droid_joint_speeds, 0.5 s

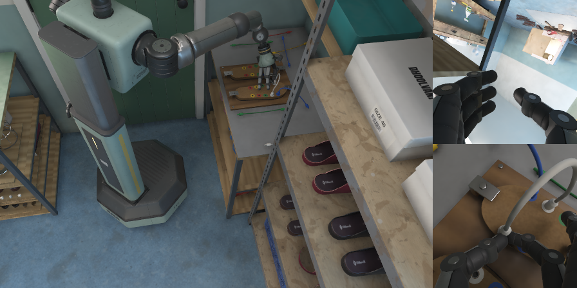R joints 89 19 -137 47 -80 6 -56, 599 -459 828, -16 -56 -81, -99 10 13, 0, tips 0 -5 139, 23 78 145, 0 9 144, -23 89 140. L joints 36 27 -138 66 -68 43 -126, -81 306 651, -99 -9 -6, 11 -95 -30, 22, tips 0 21 145, 23 -19 147, 0 -19 147, -23 -19 147. Torso joints 727. Base. Camera -577 -866 2089, 46 28 -84, 57 -82 4

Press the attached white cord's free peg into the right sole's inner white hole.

[-0.01, -0.03, -0.01, -0.04, -0.01, 0.02, -0.02, 1.00, 0.000, 0.000, 0.000, 0.000, 0.000, 0.000, 0.000, 0.000, 0.000, 0.000, 0.000, 0.000, 0.00, 0.00, 0.00, 0.00, 0.00, 0.00, 0.00, 0.83, 0.000, 0.000, 0.000, 0.000, 0.000, 0.000, 0.000, 0.000, 0.000, 0.000, 0.000, 0.000, 0.000, 0.000, 0.000, 0.000]
